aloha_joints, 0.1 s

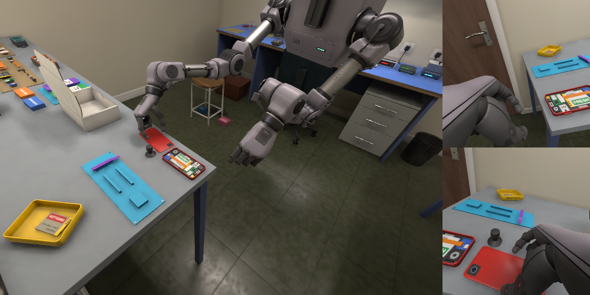R joints 53 -6 46 17 -65 4, 735 -127 30, -8 38 -92, 100 9 -5, 37, tips 15 11 125, 24 82 126, 5 43 74, -11 40 66, -27 38 60. L joints 25 -12 103 -11 -85 31, 604 190 89, 17 -34 -93, -90 -43 -1, 12, tips 15 -27 124, 22 -66 125, 5 -43 75, -11 -40 66, -27 -38 59. Torso joints 392. Base. Camera 932 494 521, -49 -56 -67, -80 60 8
[0.434, -0.208, 1.795, -0.188, -1.478, 0.535, 0.13, 0.015, -0.027, 0.124, 0.022, -0.066, 0.125, 0.005, -0.043, 0.075, -0.011, -0.040, 0.066, -0.027, -0.038, 0.059, 0.920, -0.097, 0.811, 0.304, -1.127, 0.069, 0.38, 0.015, 0.011, 0.125, 0.024, 0.082, 0.126, 0.005, 0.043, 0.074, -0.011, 0.040, 0.066, -0.027, 0.038, 0.060, 0.392, 0.000, 0.000, 0.000]

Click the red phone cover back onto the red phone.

[0.430, -0.205, 1.809, -0.190, -1.494, 0.528, 0.13, 0.015, -0.027, 0.125, 0.022, -0.066, 0.125, 0.005, -0.043, 0.075, -0.012, -0.040, 0.066, -0.026, -0.037, 0.059, 0.919, -0.097, 0.812, 0.303, -1.126, 0.069, 0.39, 0.015, 0.011, 0.125, 0.024, 0.082, 0.126, 0.005, 0.043, 0.074, -0.011, 0.040, 0.066, -0.027, 0.038, 0.060, 0.392, 0.000, 0.000, 0.000]
